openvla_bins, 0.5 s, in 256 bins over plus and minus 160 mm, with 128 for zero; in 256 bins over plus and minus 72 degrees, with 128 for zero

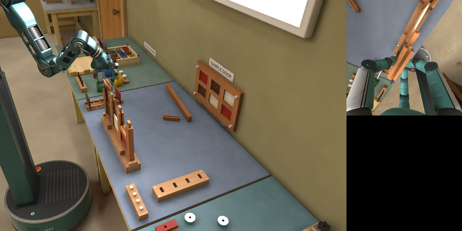R -325 -148 1354, 2 82 57, -90 27 -35, 17, tips 0 -27 152, 10 6 149, -10 6 148. Base. Camera 939, 4 -82 -57

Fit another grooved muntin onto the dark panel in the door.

128 149 141 128 128 129 3 128 128 128 128 128 128 128 128 128 128 128 128
